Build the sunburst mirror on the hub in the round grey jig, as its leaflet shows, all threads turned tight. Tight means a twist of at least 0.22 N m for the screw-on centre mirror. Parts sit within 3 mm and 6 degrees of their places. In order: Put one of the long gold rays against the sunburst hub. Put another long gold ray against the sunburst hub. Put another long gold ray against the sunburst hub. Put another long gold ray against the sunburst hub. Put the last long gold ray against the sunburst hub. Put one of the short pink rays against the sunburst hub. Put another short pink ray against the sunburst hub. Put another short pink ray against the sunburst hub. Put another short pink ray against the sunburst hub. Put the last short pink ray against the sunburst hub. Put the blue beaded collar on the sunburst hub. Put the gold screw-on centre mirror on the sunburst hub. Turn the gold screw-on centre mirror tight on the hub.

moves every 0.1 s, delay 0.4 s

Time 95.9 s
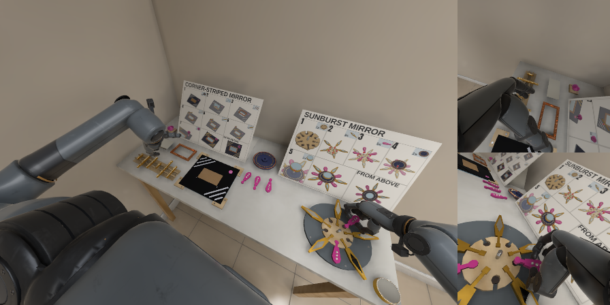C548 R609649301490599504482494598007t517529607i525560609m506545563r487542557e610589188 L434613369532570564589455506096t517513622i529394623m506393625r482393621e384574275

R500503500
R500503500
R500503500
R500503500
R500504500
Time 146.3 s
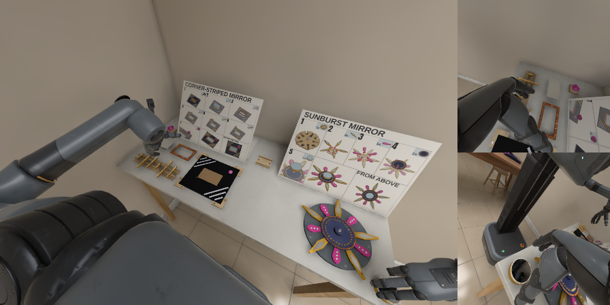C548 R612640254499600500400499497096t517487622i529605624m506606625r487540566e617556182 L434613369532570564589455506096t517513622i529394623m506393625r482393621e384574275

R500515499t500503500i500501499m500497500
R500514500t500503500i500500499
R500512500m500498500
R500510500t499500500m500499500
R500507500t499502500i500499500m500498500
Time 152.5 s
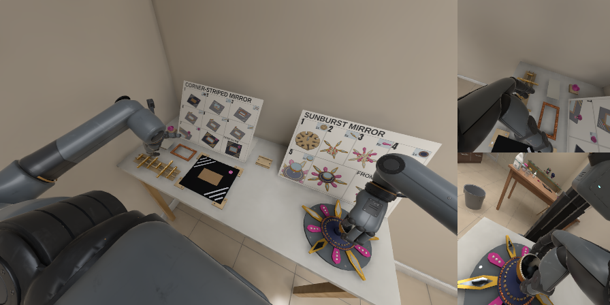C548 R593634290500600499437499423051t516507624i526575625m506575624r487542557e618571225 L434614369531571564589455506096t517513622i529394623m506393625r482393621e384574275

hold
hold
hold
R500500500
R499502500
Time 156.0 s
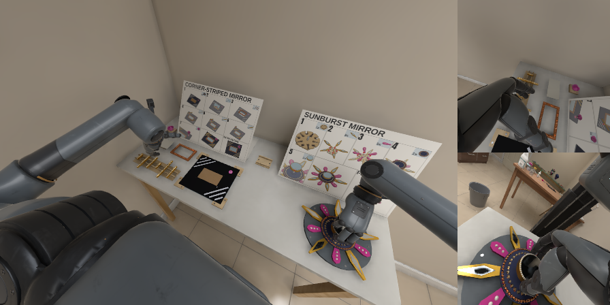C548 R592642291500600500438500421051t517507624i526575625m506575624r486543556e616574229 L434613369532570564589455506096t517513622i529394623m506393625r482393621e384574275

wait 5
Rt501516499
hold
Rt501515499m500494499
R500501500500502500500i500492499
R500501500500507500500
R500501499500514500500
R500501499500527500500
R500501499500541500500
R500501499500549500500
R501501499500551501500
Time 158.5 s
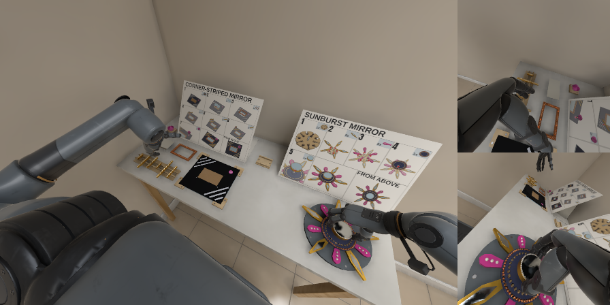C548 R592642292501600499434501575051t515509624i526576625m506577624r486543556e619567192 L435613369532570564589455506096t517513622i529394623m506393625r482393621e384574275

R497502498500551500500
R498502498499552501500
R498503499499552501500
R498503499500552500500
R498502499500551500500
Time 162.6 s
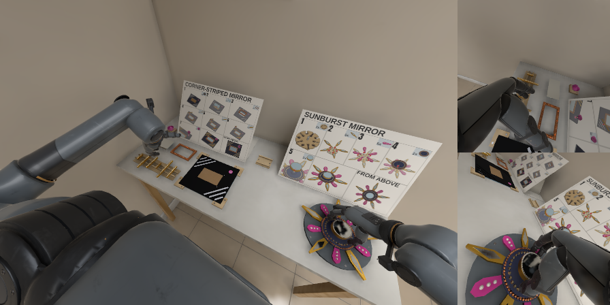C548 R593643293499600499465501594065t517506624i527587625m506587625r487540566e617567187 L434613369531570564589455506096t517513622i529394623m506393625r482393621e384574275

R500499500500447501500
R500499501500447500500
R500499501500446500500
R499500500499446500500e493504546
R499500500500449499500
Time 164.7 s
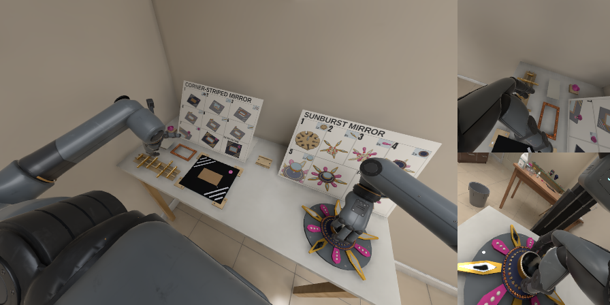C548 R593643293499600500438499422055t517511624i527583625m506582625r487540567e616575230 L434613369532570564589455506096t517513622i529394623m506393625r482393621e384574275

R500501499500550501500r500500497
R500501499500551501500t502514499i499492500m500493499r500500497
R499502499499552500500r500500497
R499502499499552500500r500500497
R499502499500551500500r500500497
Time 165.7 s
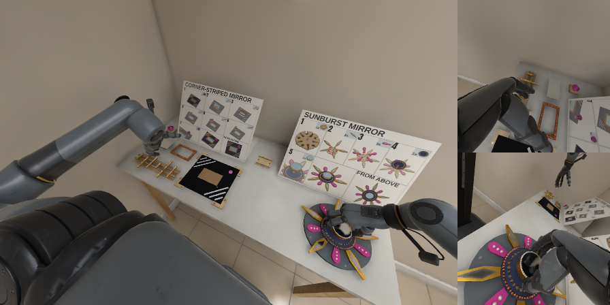C548 R593643293500600498421501561051t516512624i527581625m506579624r487541559e619570194 L434613369532570564589455506096t517513622i529394623m506393625r482393621e384574275

R498502500499546500500
R498503500500549500500
R498503501500551500500
R499502501499552500500
R499502501499552500500t505515498i500494499r500501500
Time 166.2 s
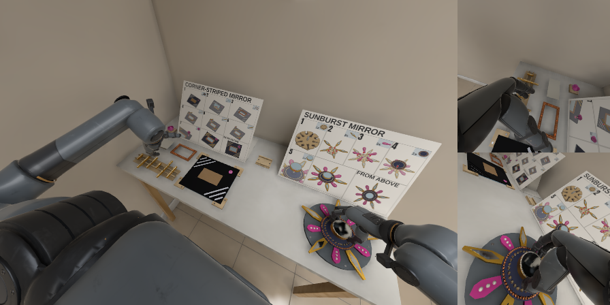C548 R593643293498600497485502599051t515512624i527581625m506579624r487542557e616572185 L434613369532570564589455506096t517513622i529394623m506393625r482393621e384574275

R499502502499551500500 L499501501
R499502502499546499500
R499502501499538499500
R499502502499525500500
R499502502499511500500
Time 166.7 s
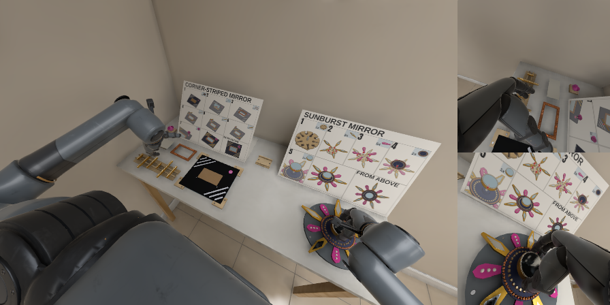C548 R593643293496600500578503562051t516512624i527580625m506579624r486543556e601603192 L434613369532570564589455506096t517513622i529394623m506393625r482393621e384574275

R500501501499503500500 L502500501
hold
R500502502
R500500501500500500500
L500500500
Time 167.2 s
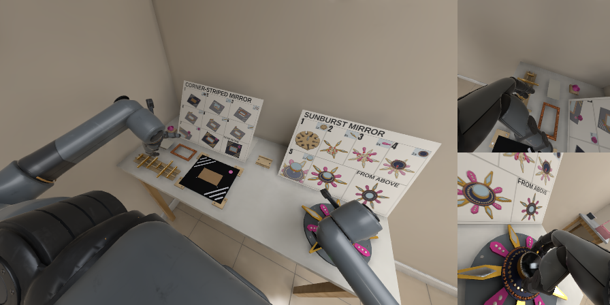C548 R593643293497600501598502518051t516512623i527580624m506579624r486543557e594612202 L434613369532570564589455506096t517513622i529394623m506393625r482393621e384574275

hold
hold
R500501502t502509500i500496500m500497500
R500502503500498501500t500501500i500499500m500499500
R499502502500493500500t500499500i500501500m500501500
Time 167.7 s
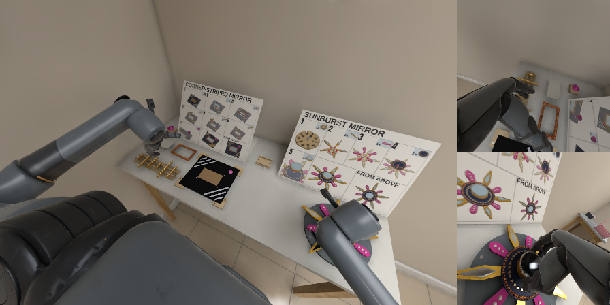C548 R593643293498600501598502518051t517512623i527581624m506579624r486543557e593612202 L434613369532570564589455506096t517513622i529394623m506393625r482393621e384574275

R499501502500486500500t501499500i500502500m500502500
R499501502500470500500t501499500i500503500m500502500
R499500501501455499500t501498500i500503500m500502500e527466464
R499499498501448499500t500495500i500504500m500506500r500499503
R500498498501447499500r500498506
R500498499501447500500t500498500r500497507
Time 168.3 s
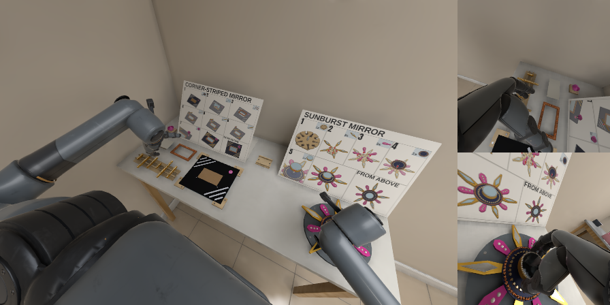C548 R593643293497600500591502541056t517510623i527583624m506581624r486543557e597608196 L434613369532571564589455506096t517513622i529394623m506393625r482393621e384574274

R499499500500447500500r500498506e526443490
R499499500501451500500t500501500r500499504
R501498500501456500500r500500503
R502499499501458500500
R502499499500460500500
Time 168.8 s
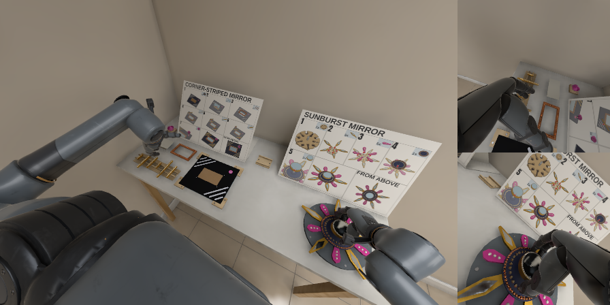C548 R592643293499600499515501599064t517506623i527586624m506587624r487540564e612581183 L434613369532570564589455506096t517513622i529394623m506393625r482393621e384574275

R502499500500461500500
R500499501500457501500
R499499500500454501500
R499499500500451501500
R499499500500448501500
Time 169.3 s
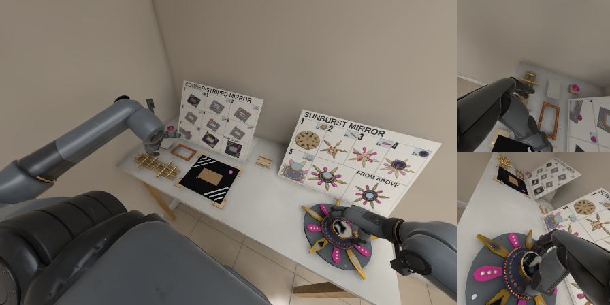C548 R593643292501600499447501585064t517506623i527586624m506587624r487540567e618565189 L434613369531570564589455506096t517513622i529394623m506393625r482393621e384574275

R498499501499446500500
R499500501499446500500
R499500500499447500500
R499500500500447499500e492503542
R500500500500456499500
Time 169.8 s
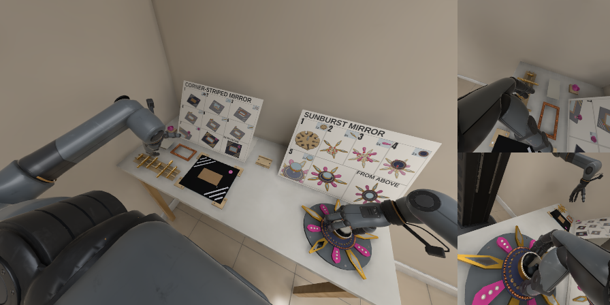C548 R593643292500600501400500501064t517506623i527586624m506587624r487540567e619573211 L434613369531570564589455506096t517513622i529394623m506393625r482393621e384574275

R500499500499468499500
R500499500499481499500
R500500500499491500500
hold
hold
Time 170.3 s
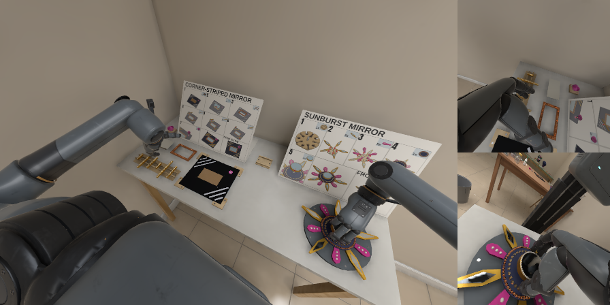C548 R593643292499600501429500430064t517506623i527586624m506587624r487540567e617575227 L434613369531571564589455506096t517513622i529394623m506393625r482393621e384574274

hold
Rt500506500i499494500m500495500
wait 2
R500500500500501500500t500499500i500495500m500495500
R500500500500506500500t500499500i500499500
R500501500500513500500m500495500
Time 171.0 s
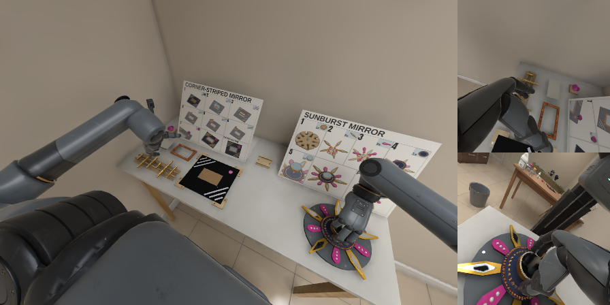C548 R593643293499600499438499421062t517507623i527585624m506586624r487540567e616575230 L434613369532570564589455506096t517513622i529394623m506393625r482393621e384574275

R500501500500524500500t500503500i500499500m500499500 L500500500
R500501500500538500500t501509500i500496500m500498500r500500498
R501501500500547500500t501514499i499493500m500496499r500500497
R501502499500550500500t501513499m500495499
R500502498500552500500t502514499i499492499m500493499r500500497
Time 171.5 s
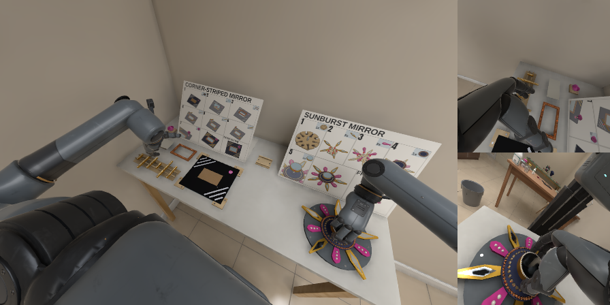C548 R593643293499600499431499428055t517509623i527581625m506580624r487540567e616576229 L434613369532570564589455506096t517513622i529394623m506393625r482393621e384574275

R499501498500552500500i499491499r500500497
R499502499500552500500
R500502499500552500500i499493499r500500497
R500502498500551501500
R499502498500547501500
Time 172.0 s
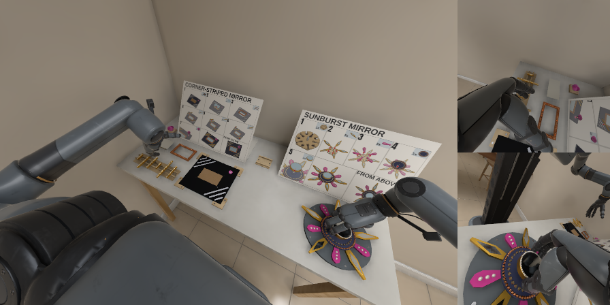C548 R593644293500600499400500504050t515512623i527580625m506578624r487540563e619575210 L434613369532570564589455506096t517513622i529394623m506393625r482393621e384574275

R498502499500544501500m500495499r500501498
R498503499500543501500
R497503500500544500500
R498503500500547500500t503514499r500501498
R498502500500550500500
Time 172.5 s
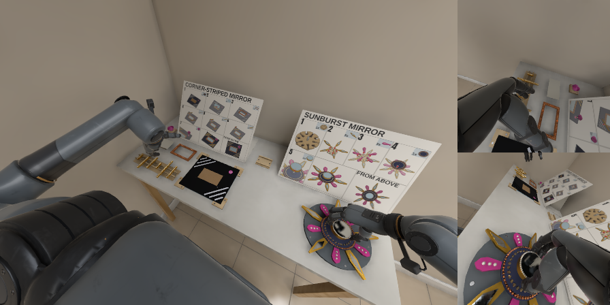C548 R593644293500600498452501588050t516512624i527579624m506578624r487540559e618568188 L434614369532570564589455506096t517513622i529394623m506393625r482393621e384574275

R498502501500552500500
R499502501500552500500
R499502501499552500500t505515499r500501500
R499502502499552500500
R499502502499544500500
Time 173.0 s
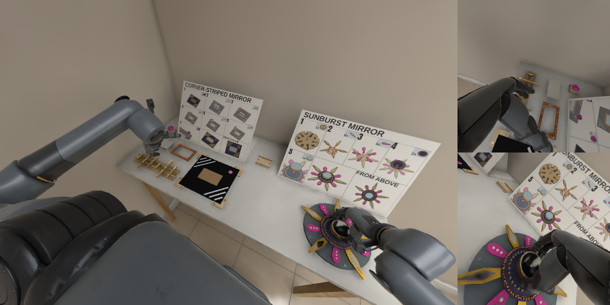C548 R593644293498600499527502596050t515512624i526579624m506578624r487542557e610584183 L434613369532570564589455506096t517513622i529394623m506393625r482393621e384574275

R499502502499535500500
R499502502499520499500
R499502502500508499500
R500502502500502500500
hold
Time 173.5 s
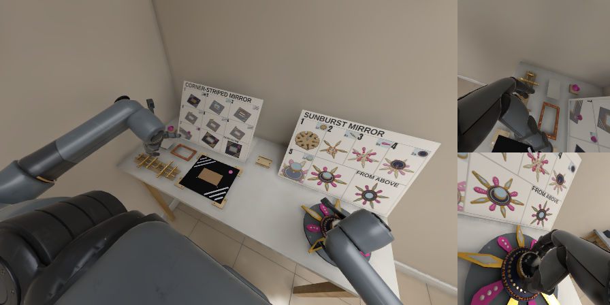C548 R594644293497600501594502535050t516511624i526579624m506577624r486543556e596609197 L434613369532570564589455506096t517513622i529394623m506393625r482393621e384574275

R500500501500500500500
hold
hold
R500501501
R500500500
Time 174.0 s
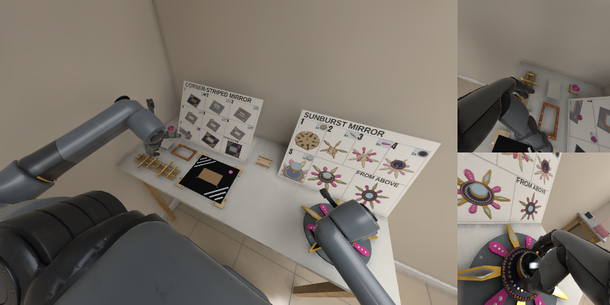C548 R593644293498600501598502517050t516511624i526579624m506577624r486543556e592613202 L434613369532570564589455506096t517513622i529394623m506393625r482393621e384574275

hold
hold
R500500501
hold
R500500500
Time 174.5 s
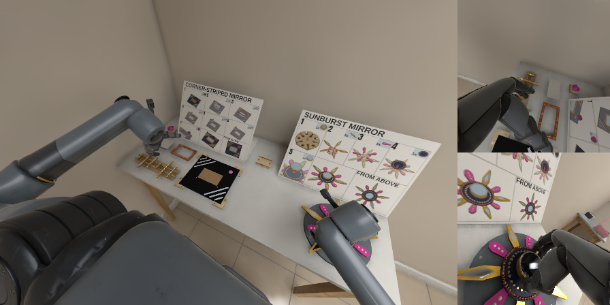C548 R593643292498600501598502517050t517511624i526579624m506577624r486543556e592613201 L434613369532570564589455506096t517513622i529394623m506393625r482393621e384574275

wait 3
R500501502t502510499i500495500m500497500
R500502504500498500500t500502500i500499500m500499500
R499502503500493500500t500499500i500501500m500501500
R499502502500486500500t501499500i500502500m500502500
R499501502500471500500t501498500i500502500m500502500
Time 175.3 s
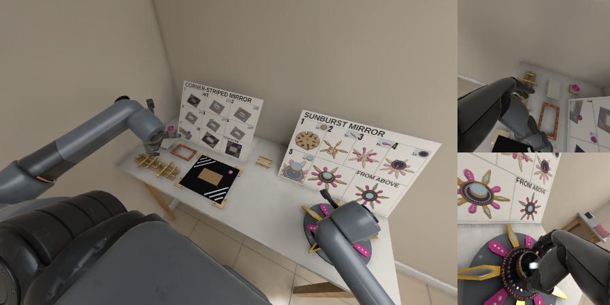C548 R593643292498600501598502517050t517511624i526579624m506577624r486543556e592613201 L434613369532570564589455506096t517513622i529394623m506393625r482393621e384574275

R499500500500455500500t501498500i500503500m500502500e528466464
R499499499501448499500t500495500i501506500m500507500r500499502
R500498498501447500500t500496500m500507500r500498506
R500498499500446500500t499498500r500497507
R499498500501447500500t500501500m500502500r500498506e527443489
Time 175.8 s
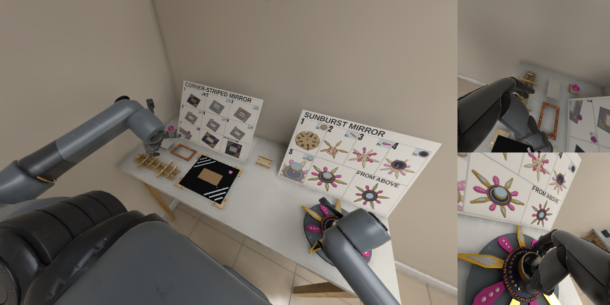C548 R593644293498600500587501549056t517508624i527581624m506580624r486543556e596609196 L434614369532571563589455506096t517513622i529394623m506393625r482393621e384574274

R500498500501450501500r500500505
R501498499500454501500
R502498500501458501500t500501500
R502499500501460501500r500500501
R501499500500459500500
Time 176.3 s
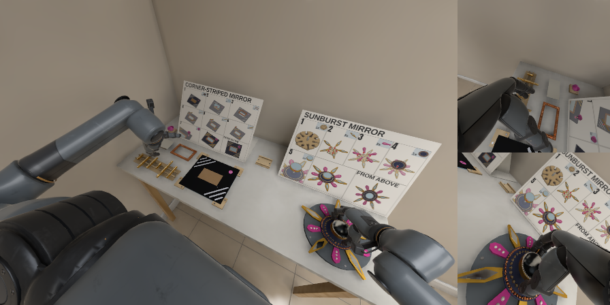C548 R592644293500600499506501600065t517505624i527587624m506587624r487540564e611583182 L434613369532570564589455506096t517513622i529394623m506393625r482393621e384574275

R500499500500456500500
R499499501500453501500
R499499501499449501500
R499499500499447501500
R499499500499447501500
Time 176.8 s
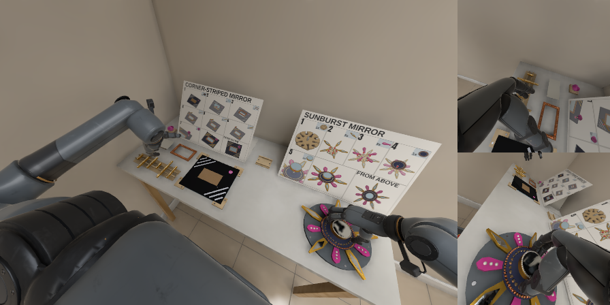C548 R593644292501600499433501574064t517506624i527587624m506587624r487540567e619566191 L434614369531570564589455506096t517513622i529394623m506393625r482393621e384574275

R499499500499447500500
R499499500499446500500
R500499501499449500500
R500500501499459500500
R499500500499471499500e496496519
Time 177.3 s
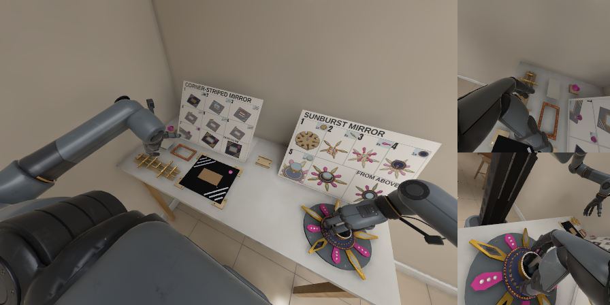C548 R593643292500600500403500477064t517506624i527587624m506587624r487540567e619575216 L434614369531570564589455506096t517513622i529394623m506393625r482393621e384574274

R500500499500483499500
R500499500500492500500
hold
R500500500
hold
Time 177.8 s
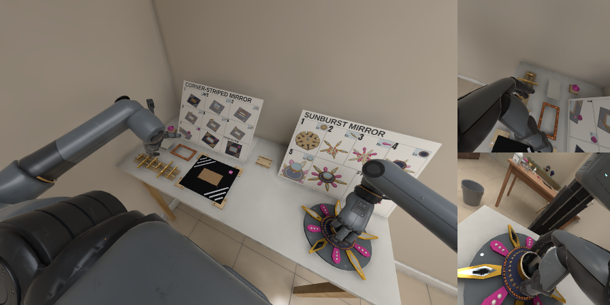C548 R593643292499600500437500422064t517506624i527587624m506587624r487540567e616575230 L434614369532570564589455506096t517513622i529394623m506393625r482393621e384574274

hold
Rt500503500i500496500m500497500
Rt500504500i499494500m500495500
Rt500504500
R500500500500501500500t500504500i499494500m500495500
R500500500500504500500t500504500i500495500m500495500
R500500500500511500500t500499500i500500501m500495500
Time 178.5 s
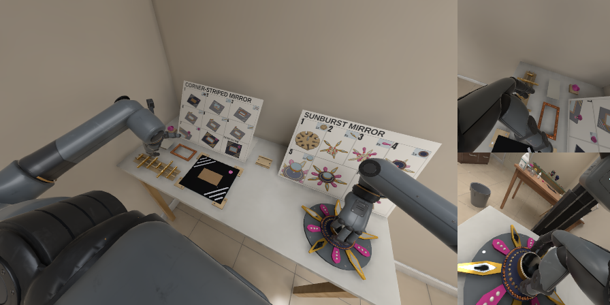C548 R593643292499600500439499421059t517508624i527584624m506585624r487540567e616575230 L434613369532570564589455506096t517513622i529394623m506393625r482393621e384574275

R500501500500520500500t500499500i500501500m500499500
R500501500500534500500t500505500i500497500m500499500r500500499
R501501499500546500500t501511499i500494499m500497499r500500497
R500501499500551500500t501515499i499493499m500495499
R500501499500551500500t502514499r500500497
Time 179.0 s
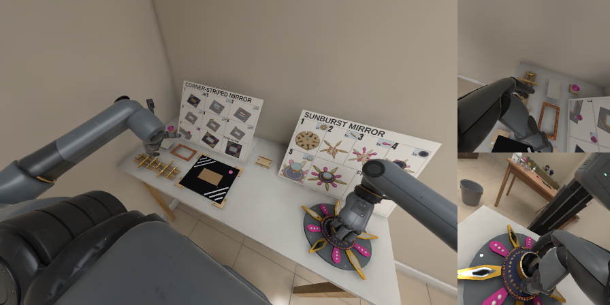C548 R593643292499600500430499429054t517510624i527581625m506580625r487540567e616576229 L434614369532570564589455506096t517513622i529394623m506393625r482393621e384574275

R500502498500551500500t502515499i499492500m500494499r500500497
R499502499499552500500r500500497
R499502499499552500500t503514499r500500497
R500503498500551500500r500500497
R499503498500548500500
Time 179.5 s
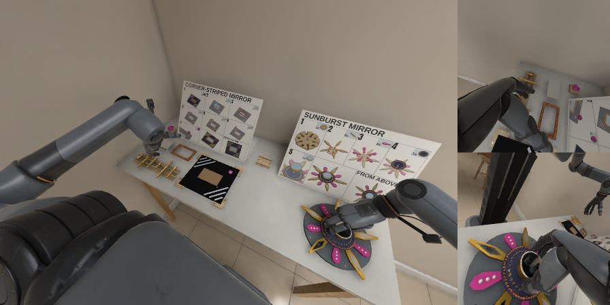C548 R593644293501600499400501507051t516511624i527580624m506579624r487540563e619575212 L434613369532570564589455506096t517513622i529394623m506393625r482393621e384574275

R499502499500545500500r500501497
R498502499500543500500
R497503499500543501500
R498503500500546500500t503514499i499493499r500501499
R498502500499550500500
